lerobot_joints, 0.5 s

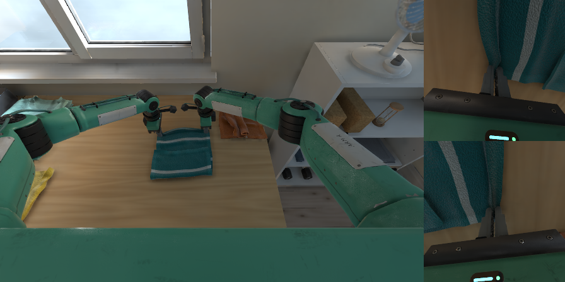R joints 70 1 -96 49 78 -72 -42, 686 29 766, 1 0 -100, 100 6 1, 4. L joints 68 35 -93 73 76 -70 -45, 663 253 766, 1 0 -100, -100 -6 -1, 4. Torso joints 673. Base. Head 0 54. Camera 128 1 1454, 58 0 -81, 0 -100 0
{"right_j1.pos": 69.8, "right_j2.pos": 0.6, "right_j3.pos": -96.1, "right_j4.pos": 49.0, "right_j5.pos": 77.8, "right_j6.pos": -71.6, "right_j7.pos": -41.8, "right_grip.pos": 4, "left_j1.pos": 67.9, "left_j2.pos": 35.3, "left_j3.pos": -92.6, "left_j4.pos": 73.4, "left_j5.pos": 76.0, "left_j6.pos": -69.8, "left_j7.pos": -45.4, "left_grip.pos": 4, "t1.pos": 673.3, "forward.pos": 0.0, "left.pos": 0.0, "turn_left.pos": 0.0, "pan.pos": 0.0, "tilt.pos": 54.3}

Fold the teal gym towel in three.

{"right_j1.pos": 72.6, "right_j2.pos": 7.1, "right_j3.pos": -97.4, "right_j4.pos": 65.8, "right_j5.pos": 71.8, "right_j6.pos": -71.0, "right_j7.pos": -29.9, "right_grip.pos": 0, "left_j1.pos": 69.3, "left_j2.pos": 41.5, "left_j3.pos": -92.8, "left_j4.pos": 87.0, "left_j5.pos": 68.9, "left_j6.pos": -68.6, "left_j7.pos": -36.4, "left_grip.pos": 0, "t1.pos": 673.3, "forward.pos": 0.2, "left.pos": -0.2, "turn_left.pos": 0.0, "pan.pos": -0.1, "tilt.pos": 54.3}
